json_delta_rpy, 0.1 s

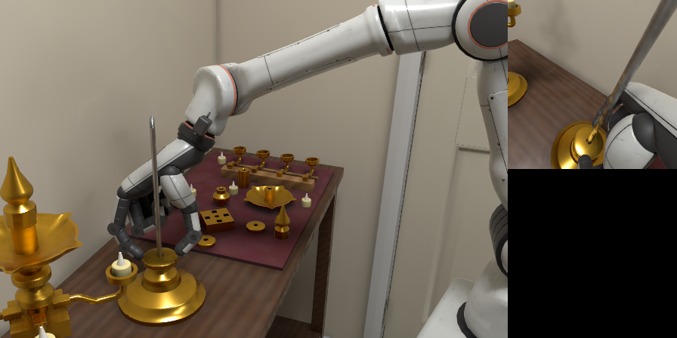R 570 315 830, -30 21 -93, 85 50 -16, 34, tips 21 28 165, 22 103 167, 9 64 89, -14 61 80, -31 60 72. Base. Camera -2 868 1345, 52 -75 -42, -82 -58 2

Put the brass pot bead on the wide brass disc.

{"arm": {"position": {"x": 8.4, "y": -9.7, "z": 4.5}, "rotation": {"roll": 0.0, "pitch": -0.5, "yaw": -1.9}, "index": {"index_x": 0.2, "index_y": 0.9, "index_z": 0.6}, "middle": {"middle_x": 0.0, "middle_y": 0.3, "middle_z": 2.9}, "ring": {"ring_x": 0.1, "ring_y": -1.2, "ring_z": 1.7}, "little": {"little_x": 0.2, "little_y": -1.0, "little_z": 1.5}}}
